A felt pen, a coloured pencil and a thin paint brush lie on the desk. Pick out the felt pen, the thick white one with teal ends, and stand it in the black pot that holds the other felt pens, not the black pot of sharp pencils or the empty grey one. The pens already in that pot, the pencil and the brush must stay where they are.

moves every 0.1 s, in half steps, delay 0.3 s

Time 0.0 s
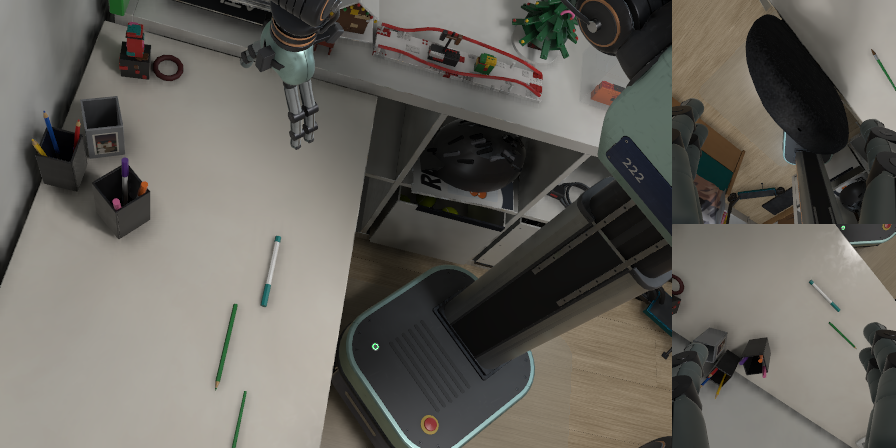C563 R529714396500600500559500419126t500425646i512574647m488574647e574643461 L580714219500600500441500581126t500575645i512426647m488426647e641681263

R505498503 L504498501
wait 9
R507498502
R507502496496500499500
R511506486491500498500
R513514475484502496500
R516520464477502494500
R518524455470502492500
R521524444464504492500
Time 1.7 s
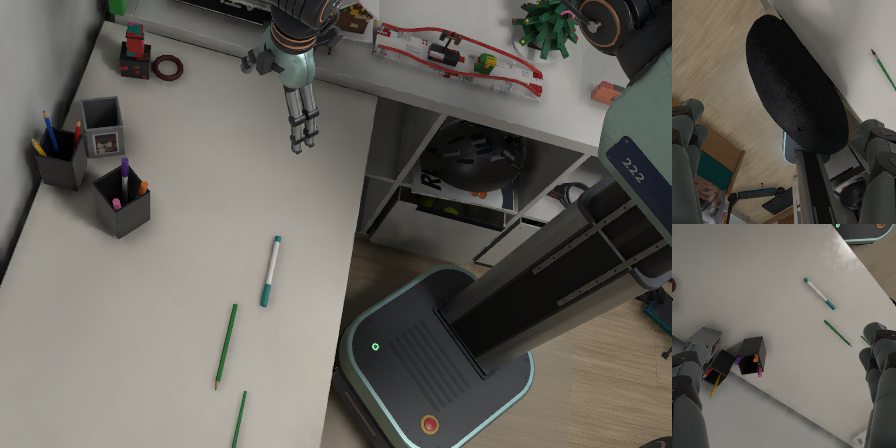C563 R529715395501600497559497419126t500425646i512574647m488574647e574645461 L580714219500600500441500581126t500575645i512426647m488426647e641681263

R520524434460506491500
R519522425453510489500 L504500499
R518518420448512488500
R515514416447516489500
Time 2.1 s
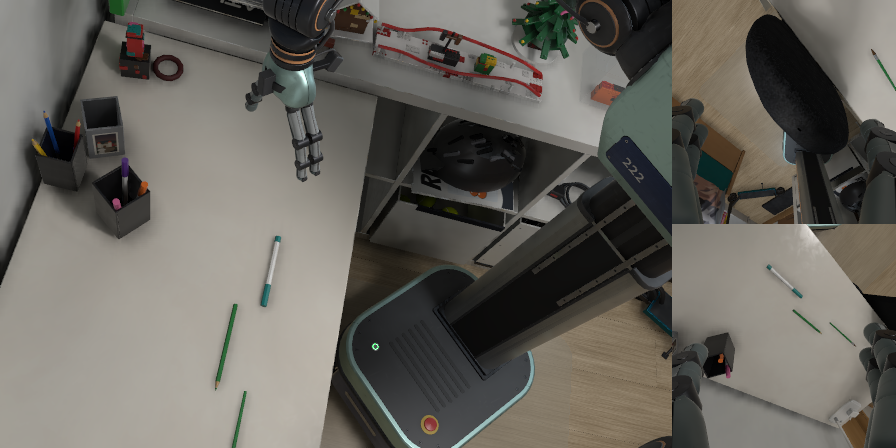C563 R532720385506597477557478421126t500425646i512574647m488574647e575650462 L580714219500600500441500581126t500575645i512426647m488426647e641681263

R510508414443520490500
R503502413441526491500
R495496422443532490500
R487492429440538489500
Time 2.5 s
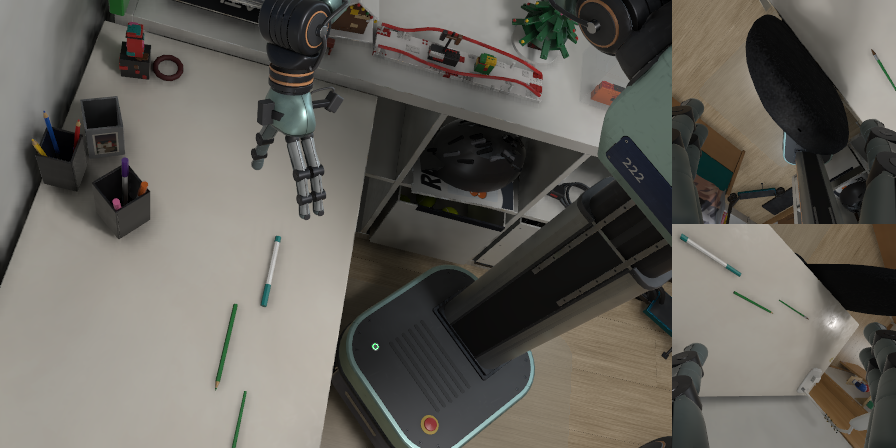C563 R535724368510583445548448429126t500425646i512574647m488574647e579666461 L580714219500600500441500581126t500575645i512426647m488426647e641681263

R478492442442542486500
R472496456446546487500
R466504469450550486500
R461512482455554482500
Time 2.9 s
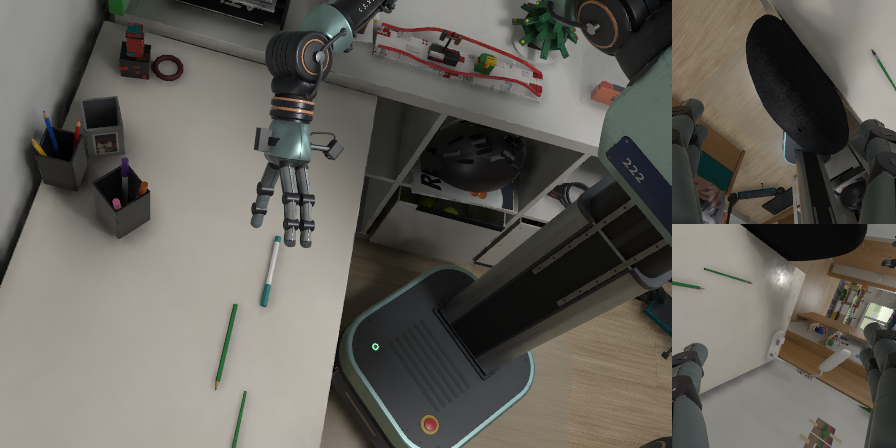C563 R532723348496548412526416453126t500425646i512574647m488574647e587683458 L580714218500600500441500581126t500575645i512426647m488426647e641681263

R461524495460556479500
R465536508466558477500
R470550517469558474500
R480560523475556474500
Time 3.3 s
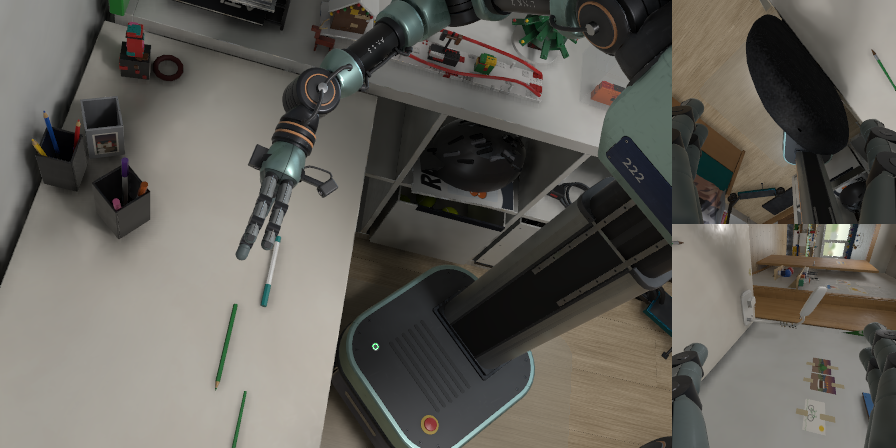C563 R523724343467518407503402480126t500425646i512574647m488574647e600700451 L580714218500600500441500581126t500575645i512426647m488426647e641681263

R490570528481554470500
R501580531484552469500
R509584531488548468500
R520582525491540469500
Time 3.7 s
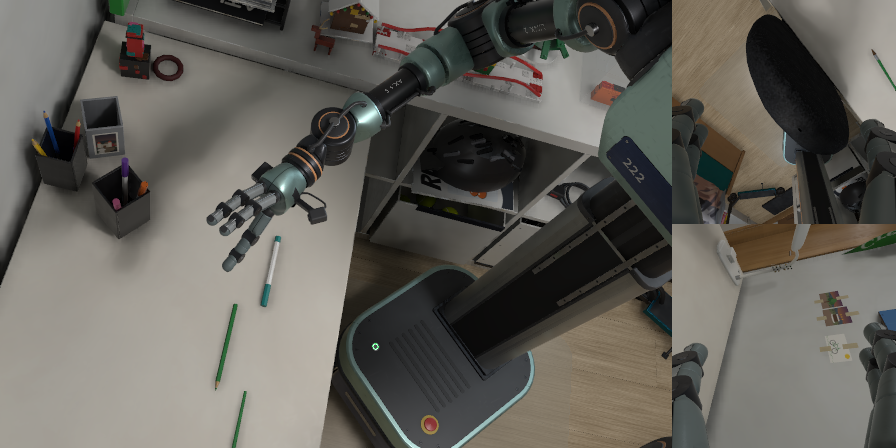C563 R516735346435510425481402504126t500425646i512574647m488574647e614712441 L580714218500600500441500581126t500575645i512426647m488426647e641681263

R528582523495536468500
R533576519495532470500
R536568514498528471500
R536560510499522475500
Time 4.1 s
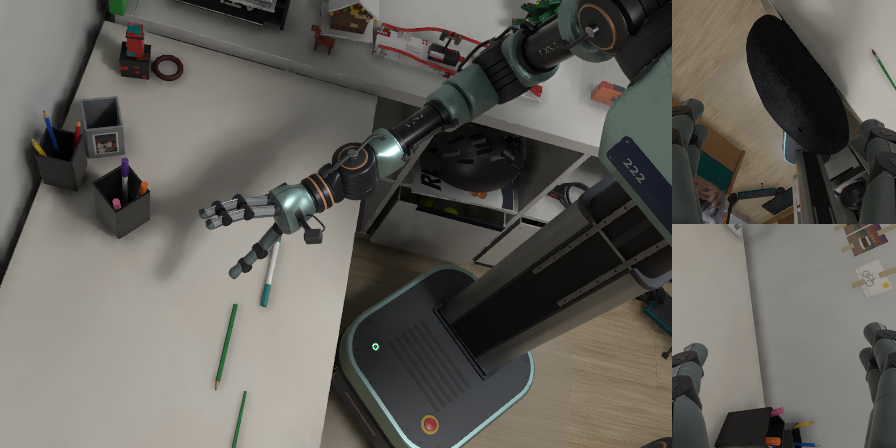C563 R517750352418520446464409520126t500425646i512574647m488574647e626718431 L580714218500600500441500581126t500575645i512426647m488426647e641681263

R531548507498518480500
R526536505499514484500
R520526502498508488500
R513514502500504494500
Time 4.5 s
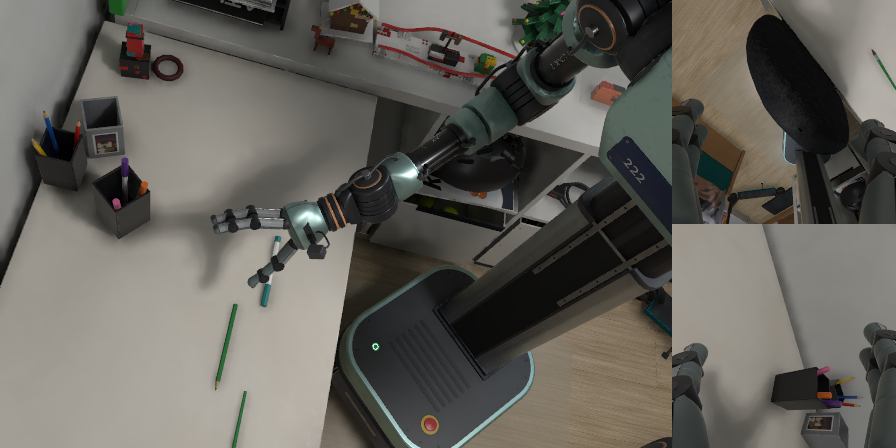C563 R525767356415538463451419531126t500425646i512574647m488574647e635720423 L580714218500600500441500581126t500575645i512426647m488426647e641681263

hold
hold
hold
hold
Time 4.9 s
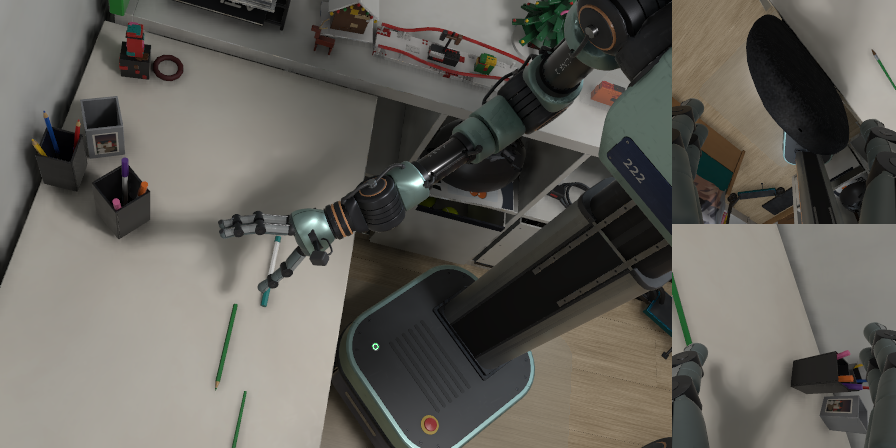C563 R528771356416543468447423534126t500425646i512574647m488574647e638721420 L580714218500600500441500581126t500575645i512426647m488426647e641681263

hold
R501496502
hold
R502498501
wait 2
R504504501502504493500t500505500i500495500m500495500 L502494499499500502500
R508508500506506486500t500512500i500488500m500488500 L500488500498500507500
R511512497511506476500t500511500i500489500m500489500 L499484498497500509500
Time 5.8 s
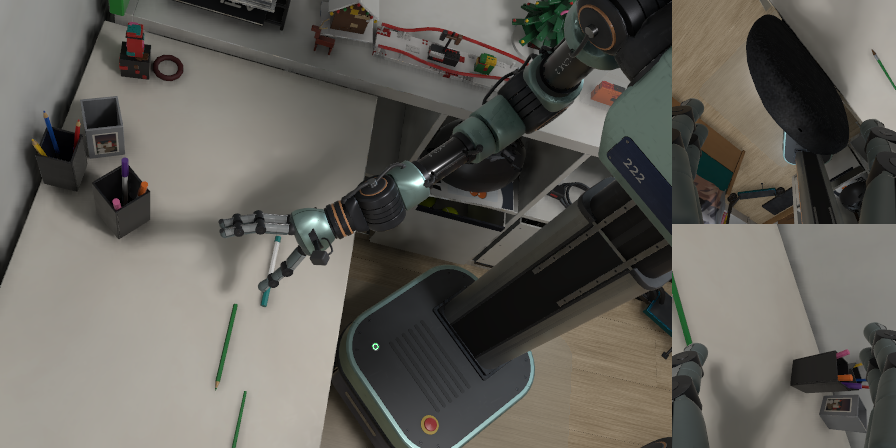C563 R528771356416544468447423534126t500425646i512574647m488574647e639721420 L580714218500600500441500581126t500575645i512426647m488426647e641681263

R515516495514506469500t500510499i500490499m500490499 L501484498497498509500
R517514493514504464500t500507500i500489500m500489500 L501482498497498509500
R515510493514504462500t500506500i500489500m500489500 L502478499495500512500
R513508496514502462500t500506500i500488500m500488500 L500476500495500512500
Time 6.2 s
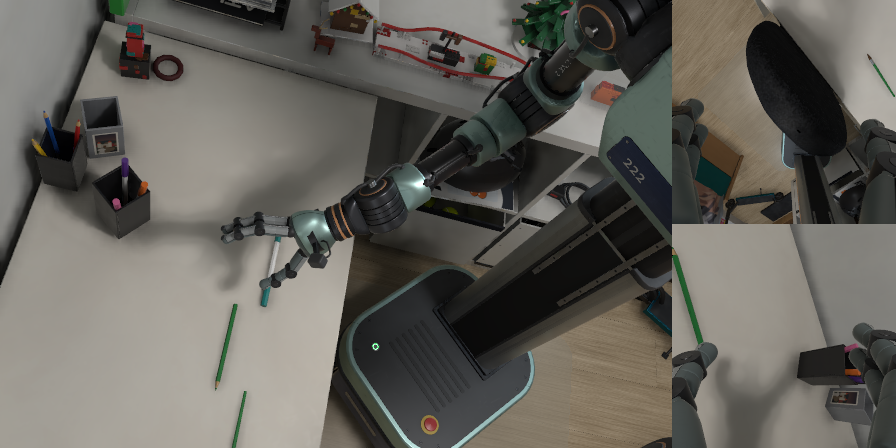C563 R530773356420553473441427533111t500435646i512563647m488563647e638721418 L579712218496600499441499581126t500575645i512426647m488426647e642682263

R514506498514500462500t500506499i500489497m500489497 L502476499495500512500
R514506498514498462500t500507500i500489493m500489493 L502474499494500514500
R514504498513498461500t500508500i500487486m500487486 L504474501494500514500
R516504497513498461500t500509498i500488487m500488487 L505476503495500512500
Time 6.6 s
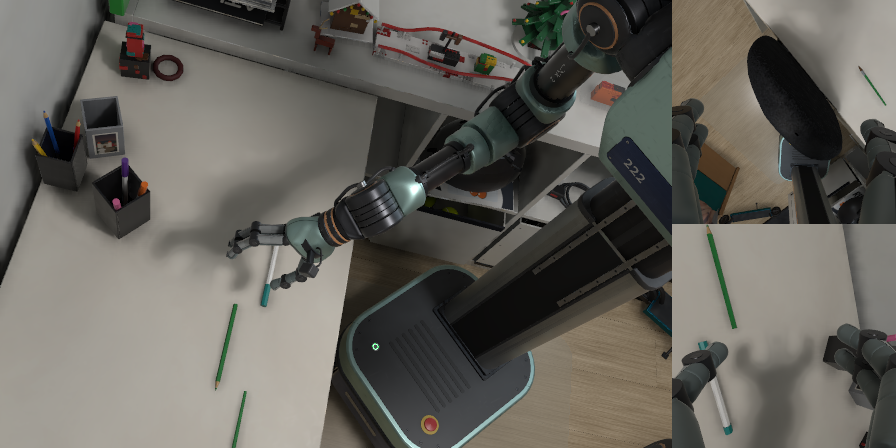C563 R533776355433572480426439529092t500443646i512552647m488552647e634723413 L579709217489599496440497580126t500575645i512426647m488426647e643685263

R516500497513496461500t500509494i500489491m500489491 L505474503495500512500
R516500499513496461500t500509490i500490496m500490496 L506474505495500512500
R515498502513496461500t500511487i500494499m500494499 L506476507493500512500
R515500502512498463500t500511490i500495500m500495500 L506478507495500512500
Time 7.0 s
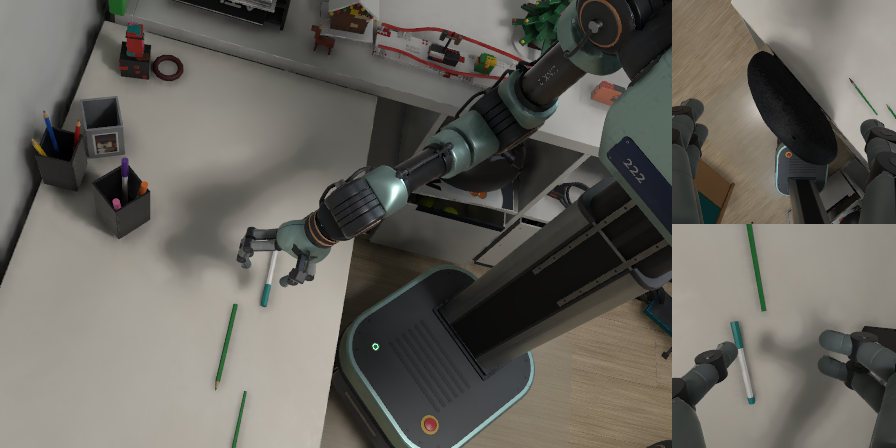C563 R536778354459590488410462522062t500453645i512533634m488533634e624723409 L579703217479597491441494580126t500575645i512426647m488426647e646688263

R515498502511498466500t500509494i500496500m500496500 L506478507495500510500
R513498500507498475500t500506498 L507482504496502507500
R509496502505498482500t500505499i500498500m500498500 L506484505498502507500
Rt500506500 L505490503
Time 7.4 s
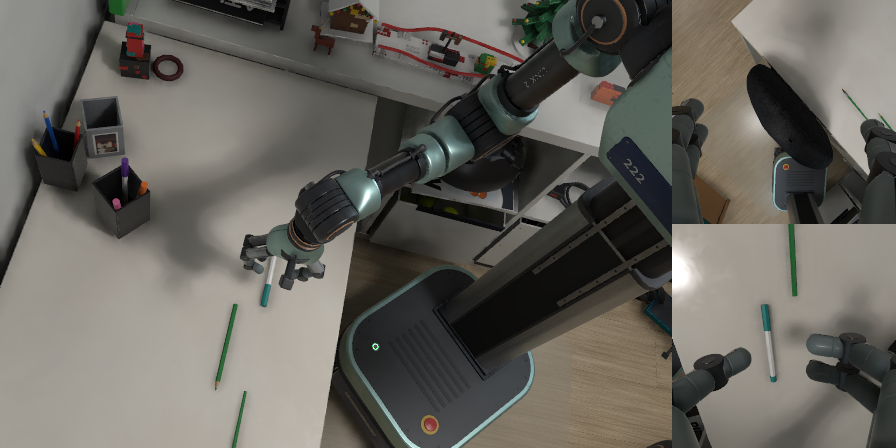C563 R540779354485599496402486517039t500468632i512524631m488524631e613722404 L580698218471595488441492581126t500575645i512426647m488426647e648690264

hold
Rt500505499i500498499m500498499
R502498499500500500500t500499500i500499500m500499500
Rt500501499i500497499m500497499
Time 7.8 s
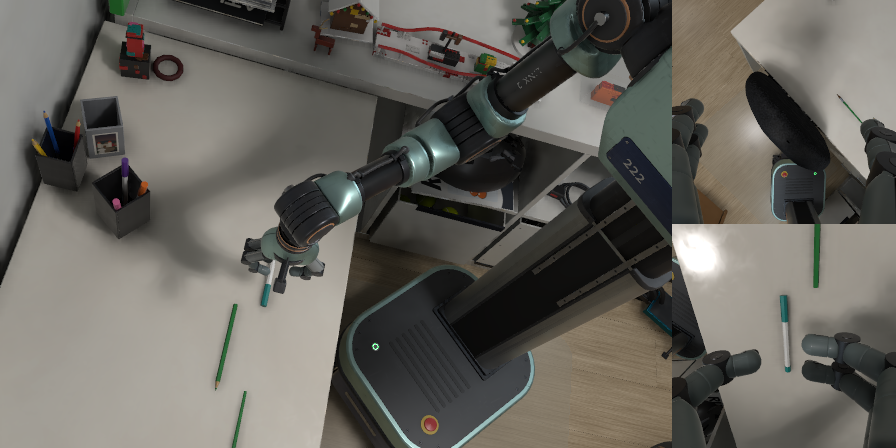C563 R542778354499600500401499516029t500475629i512521630m488521630e608721401 L580695218466593486442491581126t500575645i512426647m488426647e649692263

Rt500500501i500501501m500501501
L502498501
L505496503
hold
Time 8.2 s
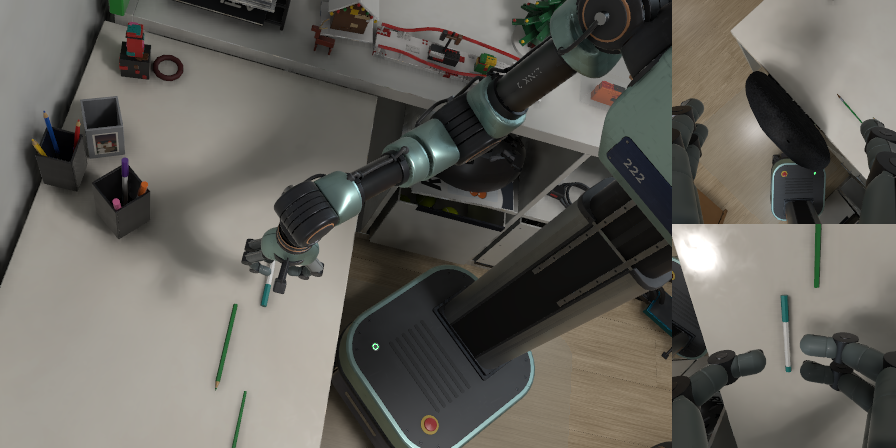C563 R542778354500600500401500516025t500478629i512519630m488519630e608721401 L580695218466593486442491581126t500575645i512426647m488426647e649692263

L502498501
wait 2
R501504502 L502502501
R502516501e498516499 L502516501e498516501
R502532501e497534497 L502534501e498534501
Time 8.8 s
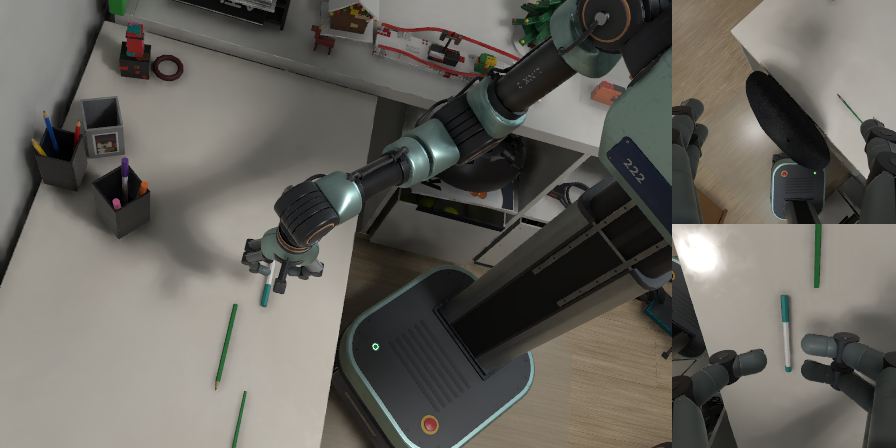C563 R542778354500600500401500516025t500478630i512521631m488521631e608721401 L580695218466593486442491581126t500575645i512426647m488426647e649691263

R502548501e497546497 L502548501e501548502
R500554500e497544497 L501552502e501548504
R500550500e497542497 L502550501e501548504
R502542501e497542497 L502542501e501542502
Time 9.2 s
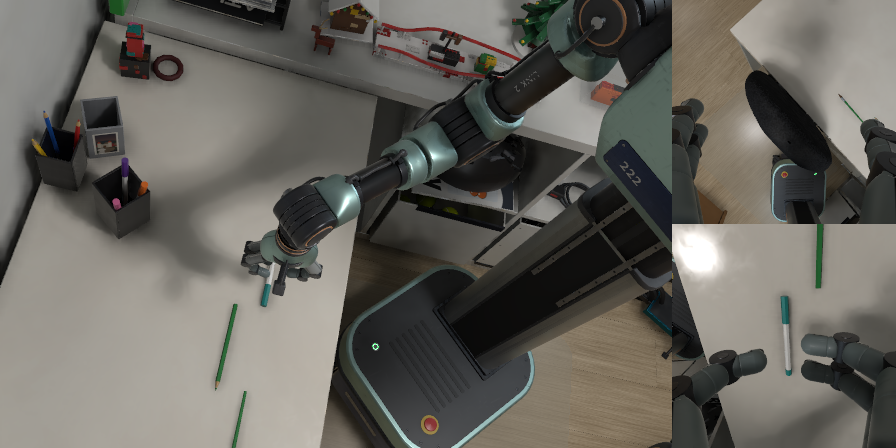C563 R543782354500600500401500516025t500478630i512521631m488521631e608725401 L581699219466593486442491581126t500575645i512426647m488426647e649695263

R502538501e498542499 L502538501e498540501
R502532501e496542499 L502532501e496538499
R501516502e496532499 L502518501e495524497
hold
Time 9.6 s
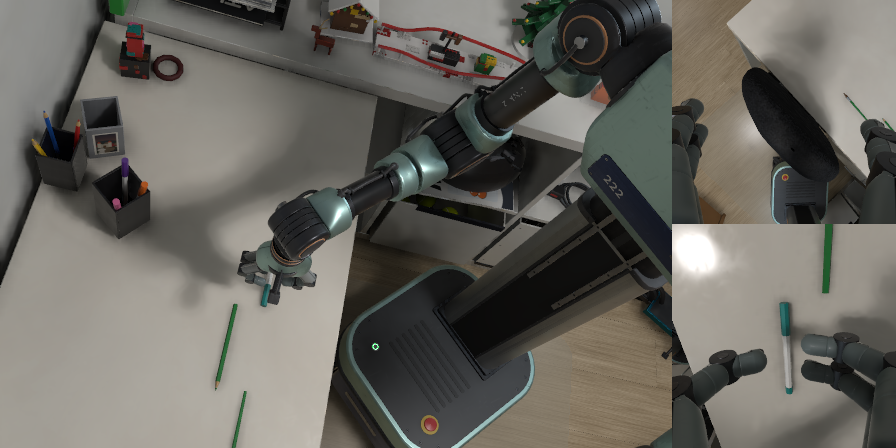C563 R542792354500600500401500516025t500478630i512521631m488521631e608734401 L580708218466593486442491581126t500575645i512426647m488426647e650705264

hold
hold
hold
R501514498
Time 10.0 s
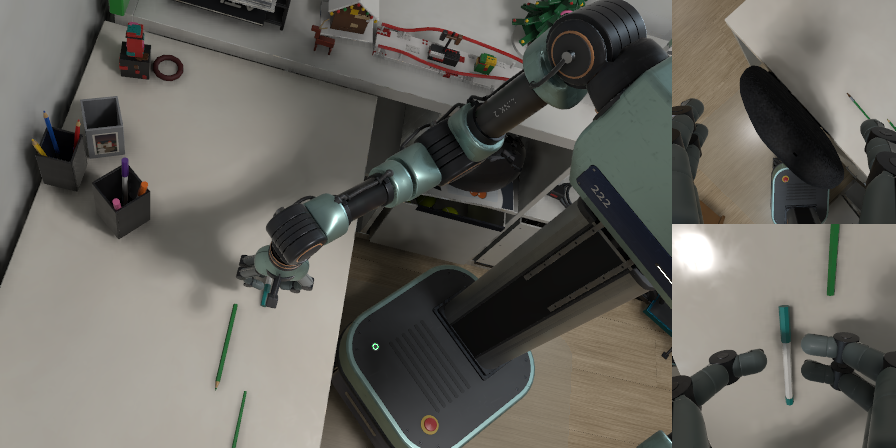C563 R542797354499600500401499516025t500478630i512521631m488521631e607740401 L580714218466593486442491581126t500575645i512426647m488426647e649710263

R499528496
R499540496
R499542496
R499540498499500498500 L502498501
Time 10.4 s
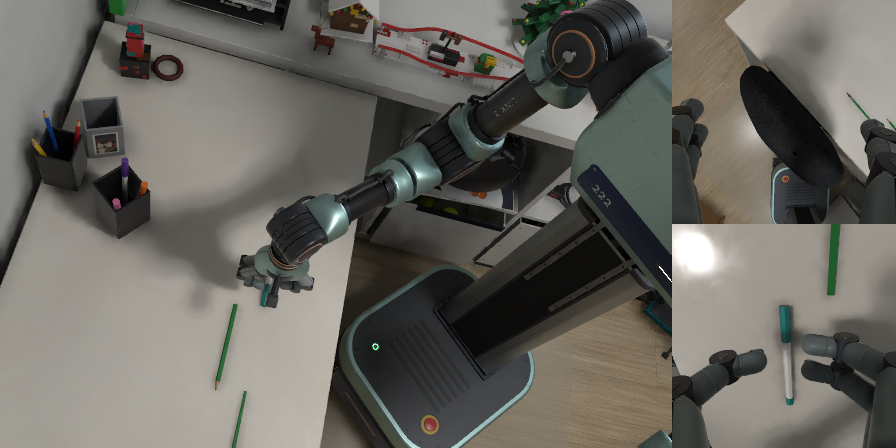C563 R542798354500600500401500516025t500478630i512521631m488521631e608740401 L580714219466593486442491581126t500575645i512426647m488426647e649710263

R499534498
R500530500
R500526500
R502520499
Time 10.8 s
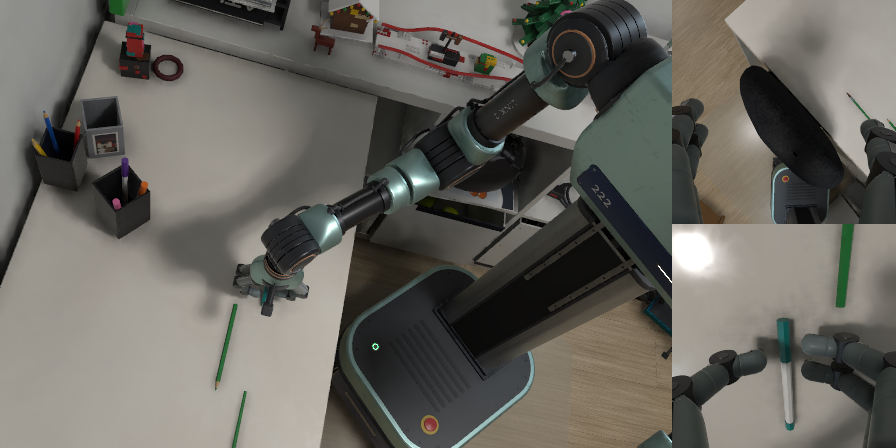C563 R542807353500600500401500516025t500478630i512521631m488521631e607740399 L580714218466593486442491581126t500575645i512426647m488426647e649710263

R502512499
R502506501
R502504501
hold
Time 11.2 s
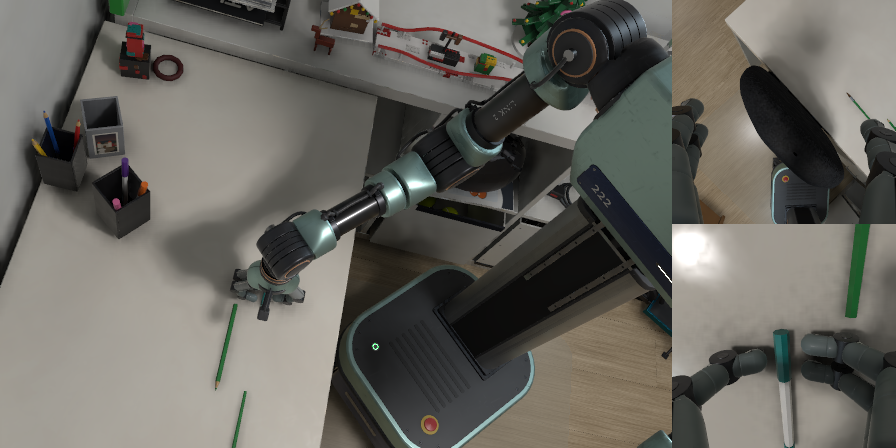C563 R541812353501600500401501516025t500478630i512521631m488521631e606739397 L580714218466593486442491581126t500575645i512426647m488426647e649710263

hold
R502500501t500505500i500495500m500495500
R502496501
Ri500495500m500495500
Rt500503500i500495500m500495500
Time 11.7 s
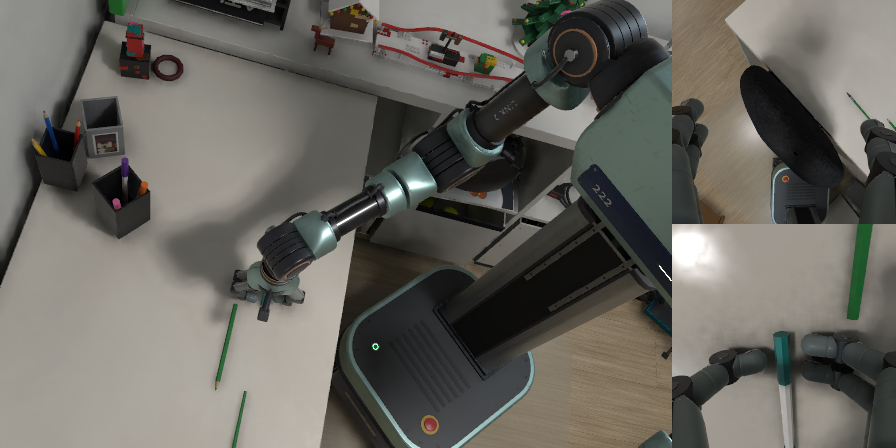C563 R541813353500600500401500516025t500478630i512520631m488520631e606739397 L581714218466593486442491581126t500575645i512426647m488426647e649710263

Rt500503500i500495500m500495500
Rt500503500i500495500m500495500
Rt500504500i500495500m500495500
Rt500501500i500495500m500495500
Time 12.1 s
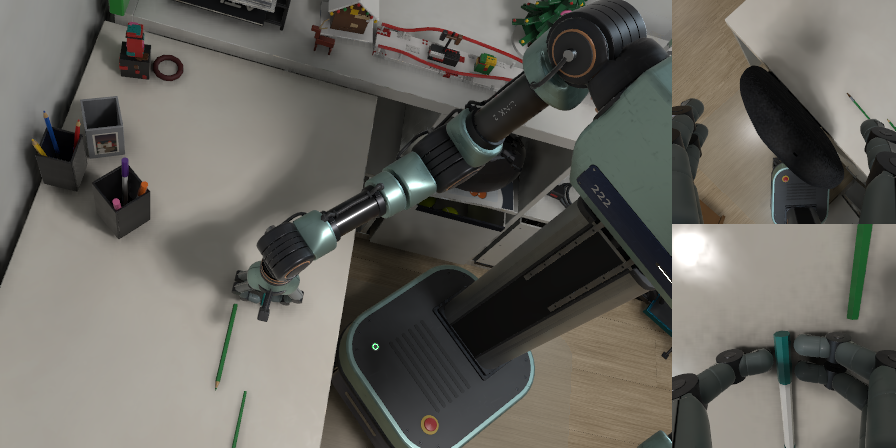C563 R541812353501600500401501516015t500483630i512515631m488515631e606739397 L580714218466593486442491581126t500575645i512426647m488426647e649710263

Rt500501498i500499499m500499499
Rt500504497i500497498m500497498
Rt500507495i500496496m500496496
Rt500507496i500495497m500495497
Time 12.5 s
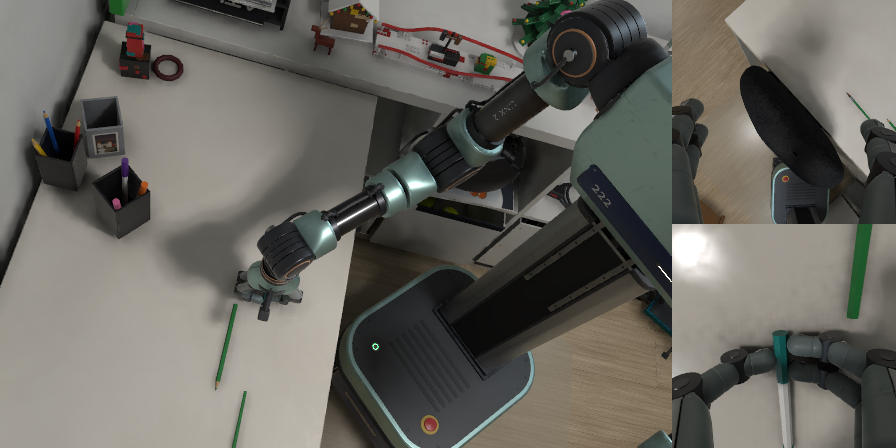C563 R541812353501600500401501516007t500486630i512510631m488510631e606739397 L580714218466593486442491581126t500575645i512426647m488426647e649710263

Rt500507497i500494497m500494497
hold
R502496499
R502488499
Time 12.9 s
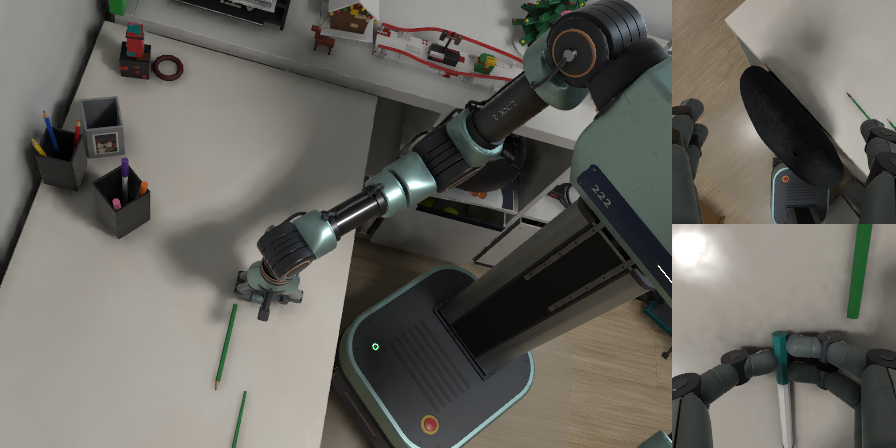C563 R541812353501600500401501516006t500487629i512510630m488510630e606739397 L580714218466593486442491581126t500575645i512426647m488426647e649710263

R498480501m500493497
R484470503494500502500
R467458502489502503500
R449444505480504504500
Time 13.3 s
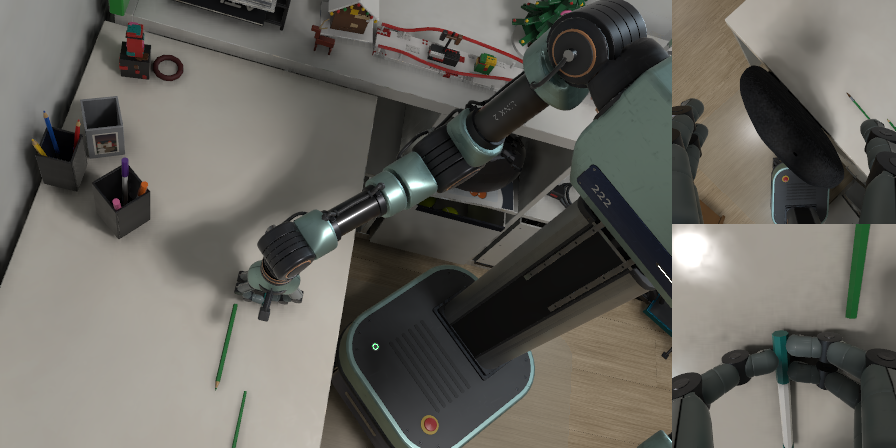C563 R542811353501600500401501516005t500487629i512510630m488510630e606740397 L580714218466593486442491581126t500575645i512426647m488426647e649710263

R434428503475506506500
R429420507469506507500
R430418509465506508500
R432426510463506509500
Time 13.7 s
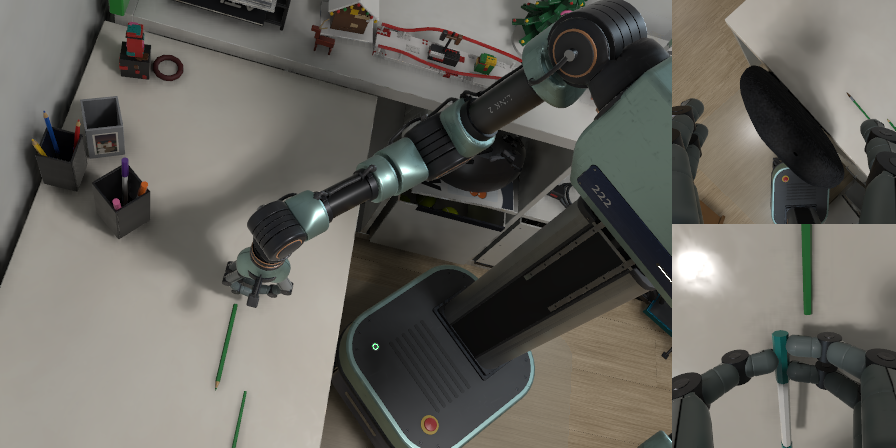C563 R533801353498599490402500518005t500487629i512510630m488509631e602738402 L580714218466593486442491581126t500575645i512426647m488426647e649710263

R436434511462506511500
R441442513462506511500
R446448514461508510500
R448450514461510510500
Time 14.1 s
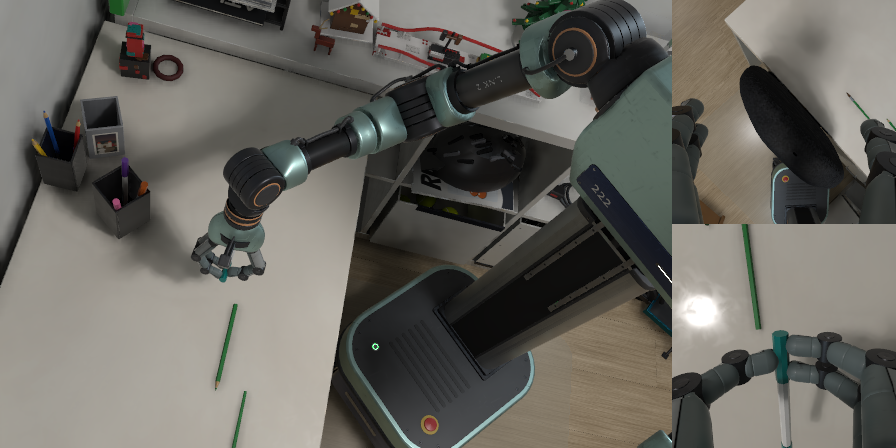C563 R518786354491594466403499522005t500487629i512510630m488509631e592733415 L580714219466593486442491581126t500575645i512426647m488426647e649710263

R448448514461510510500
R448444516463512509500
R453444516463514509500
R455442518463514509500
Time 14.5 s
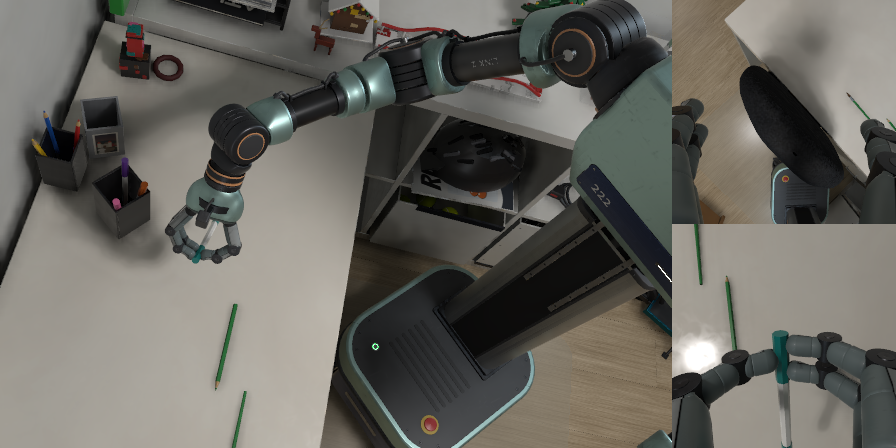C563 R506774356482580443404498529005t500487629i512510630m488509631e587726427 L580714219466593486442491581126t500575645i512426647m488426647e649710263

R455436518463516509500
R457432517466518510500
R462432520466520510500
R465432523467522510500
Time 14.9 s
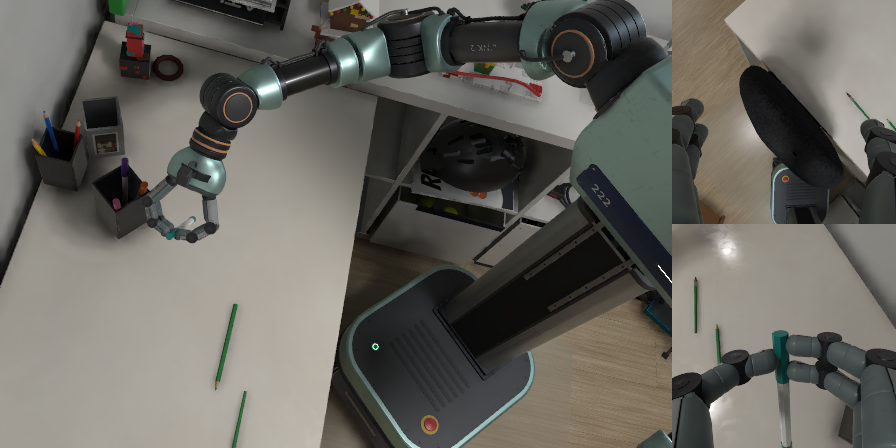C563 R495762359471562427407501538005t500487629i512510630m488509631e584720436 L580714219466593486442491581126t500575645i512426647m488426647e649710263

R466438527469522509500
R464446532472526511500
R458454542474530510500
R451466552478532509500
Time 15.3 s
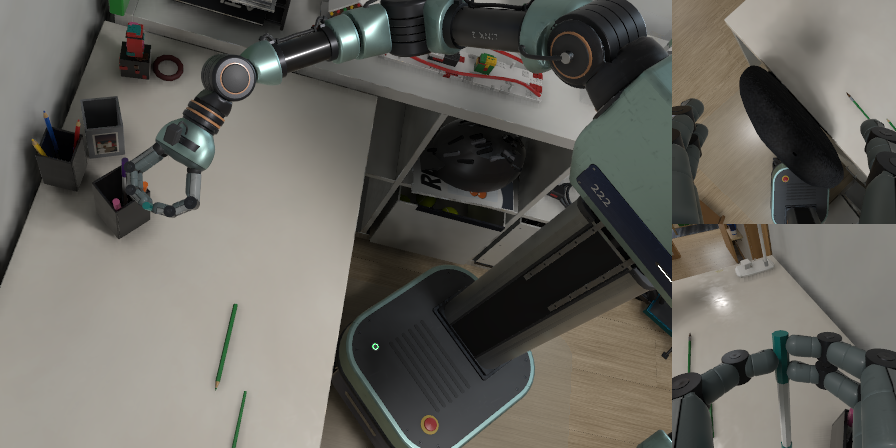C563 R486748364456541420414506550005t500487629i512510630m488509631e584714443 L580714219466593486442491581126t500575645i512426647m488426647e649710263

R446482562484534509500
R445498567488534510500
R447508568492532509500m500493495
R460512554495526506500
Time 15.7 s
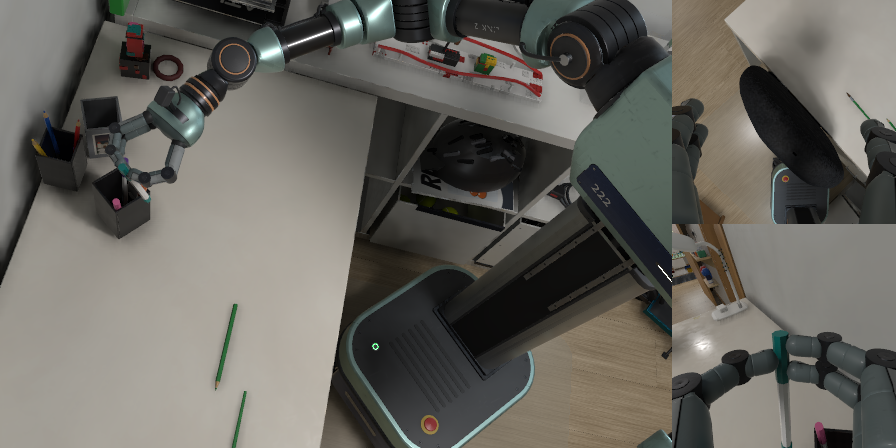C563 R476740374438524426425510566005t500487629i512510630m488509631e584711448 L580714219466593486442491581126t500575645i512426647m488426647e649710263

R474512539499518502500
R490506522501510502500
hold
R504498501
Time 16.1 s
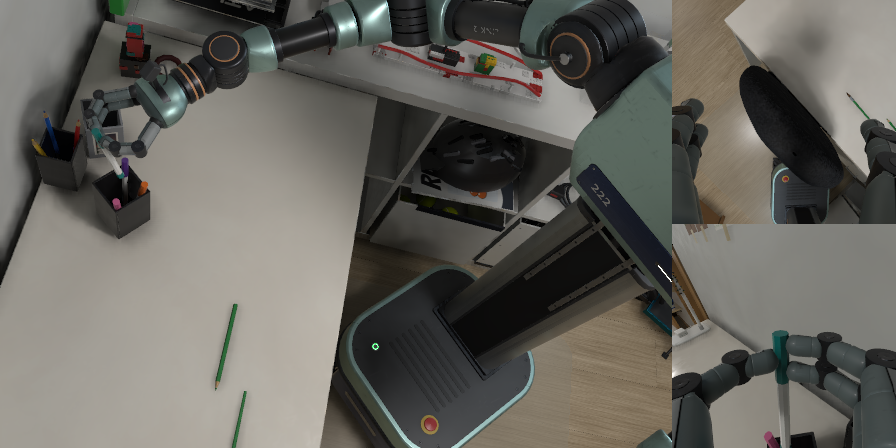C563 R466741385424518438439511578005t500487629i512510630m488509630e584712447 L580714219466593486442491581126t500575645i512426647m488426647e649710263

R504498499
hold
hold
hold
hold
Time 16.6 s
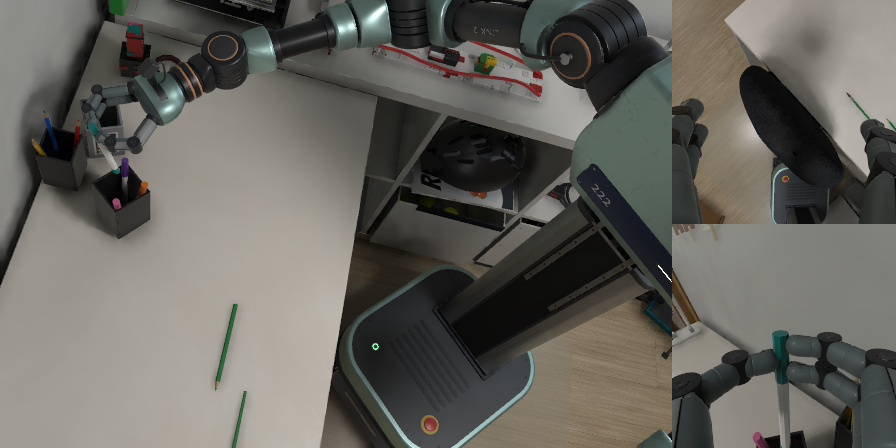C563 R464742388421518441442510581005t500487629i512510630m488509630e584713446 L580714219466593486442491581126t500575645i512426647m488426647e649710263

hold
R506496500
hold
Rt500506497i500493496
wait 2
R492502494
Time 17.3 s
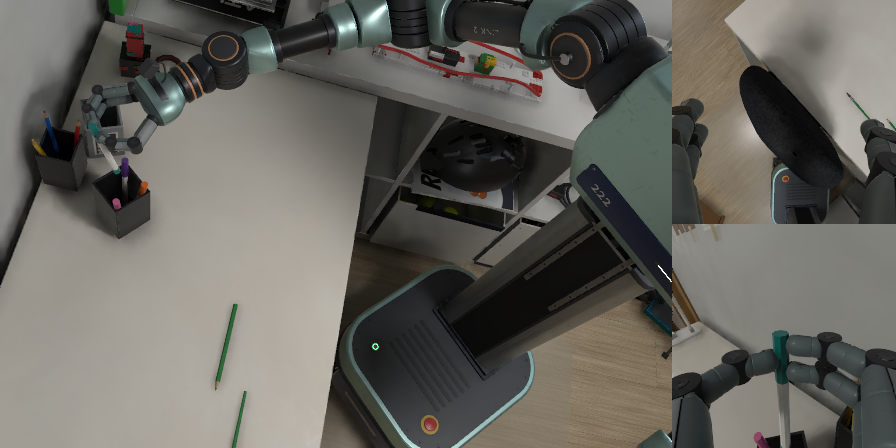C563 R464742388421518441442510581005t500487629i512510630m488509630e584712446 L580714219466593486442491581126t500575645i512426647m488426647e649710263

R480510489
R478528488498502501500
R487544491
R503556495
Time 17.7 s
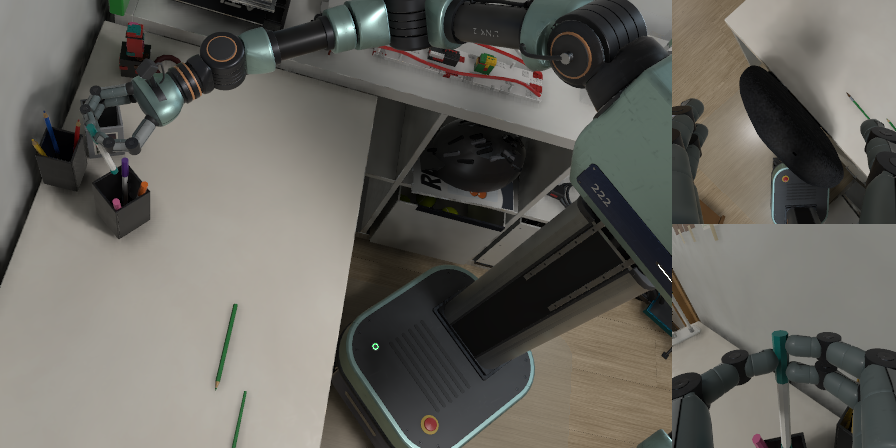C563 R463743387421517441442510581005t500487629i512509630m488509630e584713445 L580714219466593486442491581126t500575645i512426647m488426647e649710263

R514560498
R519560501
R520562502
R517562501
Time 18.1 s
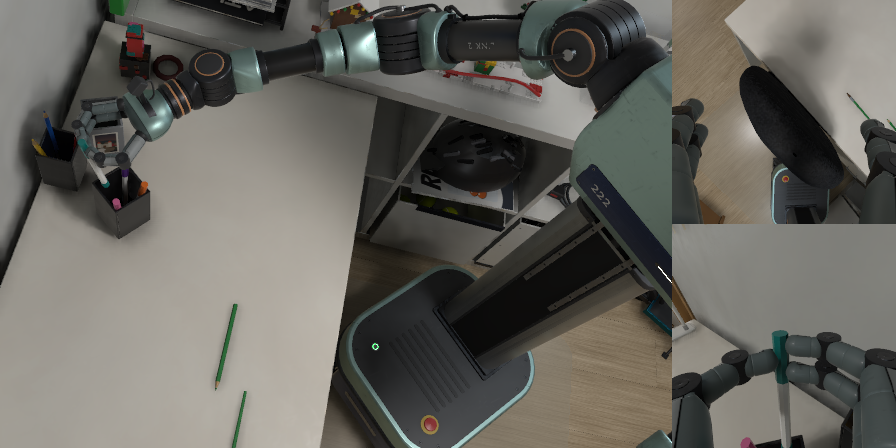C563 R460753386421517442443510581005t500487629i512509630m488509630e582718436 L580714219466593486442491581126t500575645i512426647m488426647e649710263

R517560501
R515554500
R513542500m500494497
R511530501
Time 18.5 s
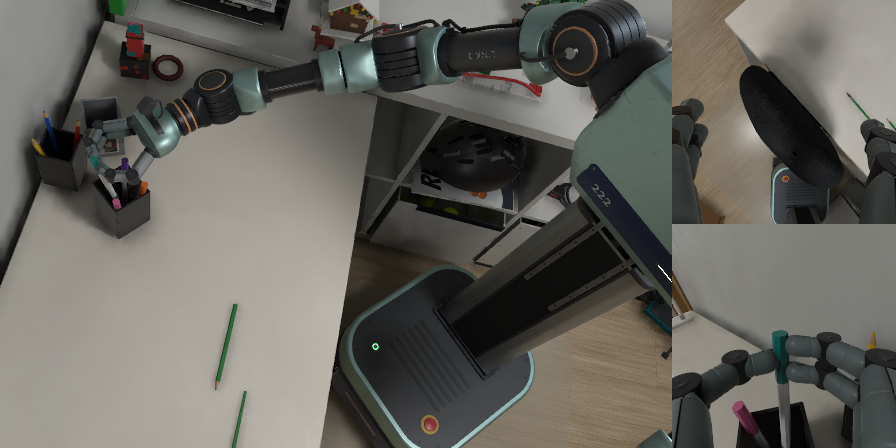C563 R464766386421517442443510581005t500487629i512509630m488509630e582722430 L580714219466593486442491581126t500575645i512426647m488426647e649710263

R509518502
hold
R504498499
hold
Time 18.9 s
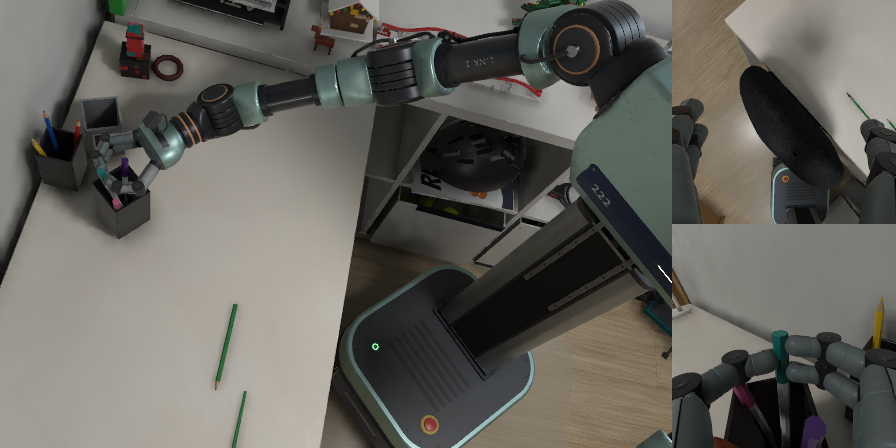C563 R466775386420517442443510581005t500487629i512509630m488509630e581723424 L580714219466593486442491581126t500575645i512426647m488426647e649710263

hold
Rt500503498i500497498m500497498
Rt500500501i500499500m500499500
Rt500499500i500502500m500502500
Rt500497500i500503500m500503500
Rt500496500i500504500m500504500
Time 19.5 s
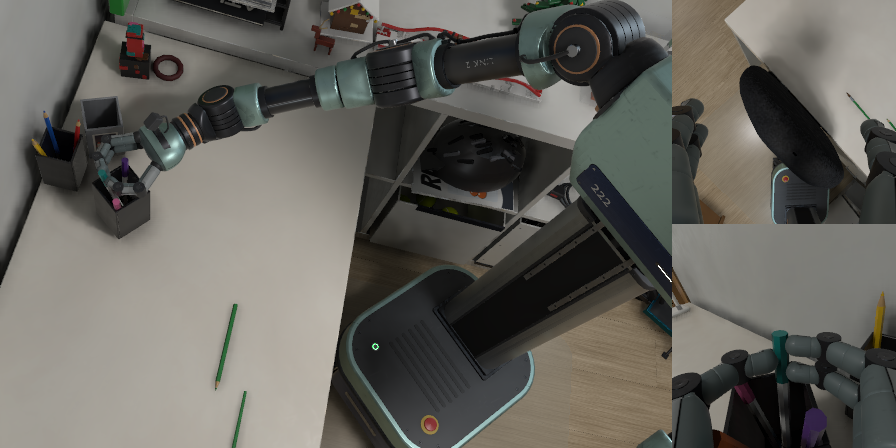C563 R466775386420517442443510581005t500487629i512509630m488509630e580723423 L580714219466593486442491581126t500575645i512426647m488426647e649710263

Rt500495499i500506500m500506500
Rt500498499m500506500
Rt500499500i500504500
hold
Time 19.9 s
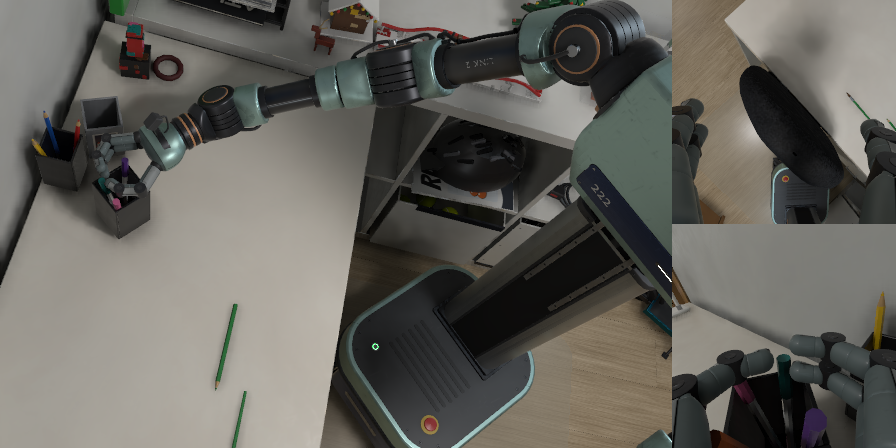C563 R466775386420517442443510581011t500484630i512512630m488512630e580723423 L580714219466593486442491581126t500575645i512426647m488426647e649710263

hold
R502490499
R502480499
R502462501
